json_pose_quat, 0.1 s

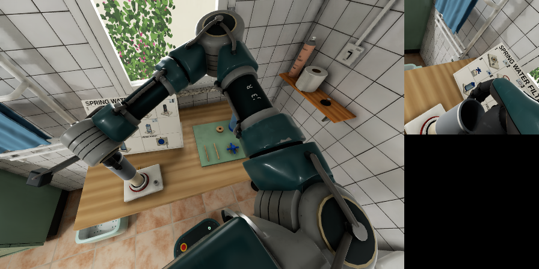R 439 108 248, -1 2 -100, 96 26 -1, 51, tips 15 14 124, 24 80 125, 6 80 125, -10 42 56, -22 42 51. Base. Head -31 53. Camera 118 -40 657, 51 -31 -80, -51 -86 0
{"arm": {"position": [0.439, 0.108, 0.248], "rotation": [0.012, -0.607, -0.794, -0.004], "gripper": 0.051, "thumb": [0.015, 0.014, 0.124], "index": [0.024, 0.080, 0.125], "middle": [0.006, 0.080, 0.125], "ring": [-0.010, 0.042, 0.056], "little": [-0.022, 0.042, 0.051]}, "base": [0.000, 0.000, 0.000], "head": [-0.540, 0.926]}

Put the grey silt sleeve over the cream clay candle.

{"arm": {"position": [0.438, 0.108, 0.211], "rotation": [0.012, -0.607, -0.795, -0.005], "gripper": 0.036, "thumb": [0.016, 0.031, 0.122], "index": [0.023, 0.071, 0.125], "middle": [0.006, 0.071, 0.123], "ring": [-0.011, 0.042, 0.057]}}
